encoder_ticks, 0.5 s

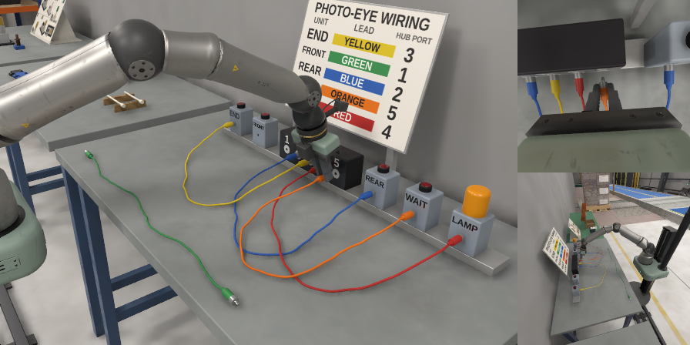R joints 39 59 36 66 -32 44 -4, 733 -236 64, 35 0 -94, 0 -100 0, 14. Torso joints 530. Base. Camera -7 -968 573, 54 72 -44, 80 -60 0
2493,2719,2453,2802,1681,2551,2006,14,530,0,0,2048

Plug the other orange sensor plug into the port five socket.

2466,2758,2458,2718,1678,2591,1993,0,529,0,0,2048
